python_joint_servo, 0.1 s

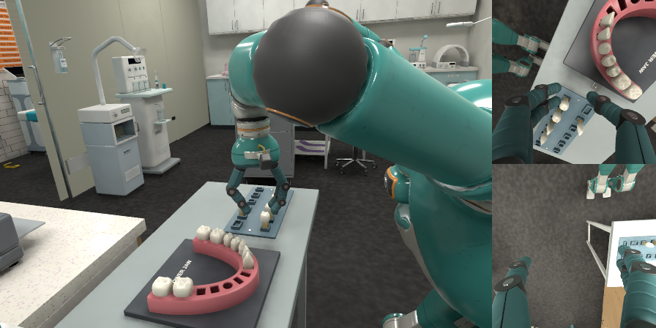R joints 154 100 -88 112 -56 113 140, 371 -327 253, 0 0 -100, 0 100 0, 126, tips 0 -75 146, 12 74 147, -12 74 147. L joints 143 73 -100 117 -64 80 95, 430 156 98, -3 0 -100, 89 45 -3, 38, tips 0 28 145, 12 -27 147, -12 -27 147. Torso joints 378. Base. Camera 272 701 391, 30 -89 -34, -95 -30 -6
right.servo_j([2.684, 1.748, -1.533, 1.958, -0.976, 1.972, 2.439])
right.gripper.move(0.126)
right.move_thumb(0.000, -0.075, 0.146)
right.move_index(0.012, 0.074, 0.147)
right.move_middle(-0.012, 0.074, 0.147)
left.servo_j([2.491, 1.267, -1.743, 2.051, -1.113, 1.397, 1.660])
left.gripper.move(0.038)
left.move_thumb(0.000, 0.028, 0.145)
left.move_index(0.012, -0.027, 0.147)
left.move_middle(-0.012, -0.027, 0.147)
torso.move(0.378)
base.move(0.000, 0.000, 0.000)

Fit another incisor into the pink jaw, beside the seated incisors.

left.servo_j([2.488, 1.109, -1.705, 1.995, -1.111, 1.368, 1.721])
left.move_thumb(0.000, 0.027, 0.146)
